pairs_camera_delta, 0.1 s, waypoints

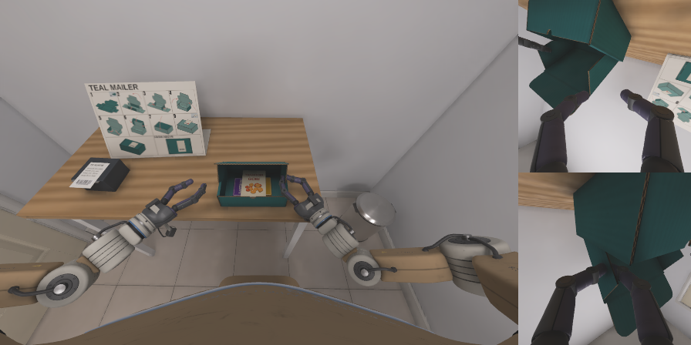R 90 19 576, -52 -68 51, -85 41 -32, 0, tips 0 -4 144, 0 8 147. L -192 38 520, 56 -56 61, -80 -18 57, 48, tips 0 32 146, 0 -32 147. Base. Head 0 52. Camera 1434, 0 -62 -79

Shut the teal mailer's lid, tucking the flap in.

R: position x=-1 y=+2 z=+1 rotation rx=-0.7 ry=+0.0 rz=-0.5 grip=+1 thumb thumb_x=+0 thumb_y=+22 thumb_z=-12 index index_x=+0 index_y=-46 index_z=-42 | L: position x=+0 y=-25 z=-31 rotation rx=-20.8 ry=+11.5 rz=-6.8 grip=+1 thumb thumb_x=+0 thumb_y=+0 thumb_z=+0 index index_x=+0 index_y=+0 index_z=+0 | base forward=+0 left=+0 turn_left=+0.0 | head pan=-0.1 tilt=-0.6
